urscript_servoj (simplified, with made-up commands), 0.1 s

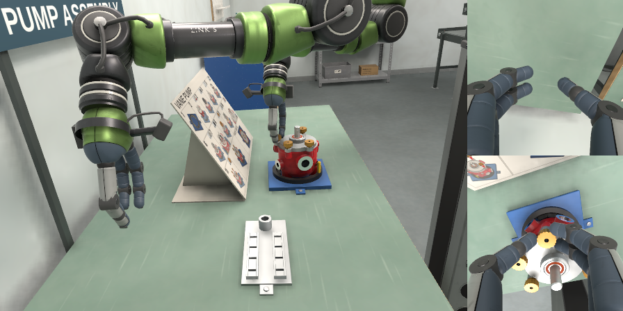R joints -37 4 90 33 -69 123, 411 98 976, 1 1 -100, -2 -100 -1, 17, tips 0 -18 145, 12 14 146, -12 18 147. L joints 31 32 62 -39 -84 -105, 560 586 1053, 0 0 -100, -27 96 0, 30, tips 0 24 145, 12 -23 147, -12 -23 146. Torso joints 842. Base. Camera 280 959 1319, 26 -87 -41, -97 -24 -9
right: servoj([-0.6476, 0.0661, 1.5793, 0.5679, -1.2112, 2.1540])
right: rq_move(221)
right: set_thumb([0.000, -0.018, 0.145])
right: set_index([0.012, 0.014, 0.146])
right: set_middle([-0.012, 0.018, 0.147])
left: servoj([0.5365, 0.5654, 1.0892, -0.6755, -1.4653, -1.8299])
left: rq_move(194)
left: set_thumb([0.000, 0.024, 0.145])
left: set_index([0.012, -0.023, 0.147])
left: set_middle([-0.012, -0.023, 0.146])
set_torso([0.842])
set_base([0.000, 0.000, 0.0000])

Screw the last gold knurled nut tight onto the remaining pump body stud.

right: servoj([-0.6495, 0.0640, 1.5815, 0.5685, -1.2144, 2.1548])
right: rq_move(210)
right: set_thumb([0.000, -0.021, 0.145])
right: set_index([0.012, 0.016, 0.146])
right: set_middle([-0.012, 0.020, 0.147])
set_base([0.000, 0.000, 0.0001])
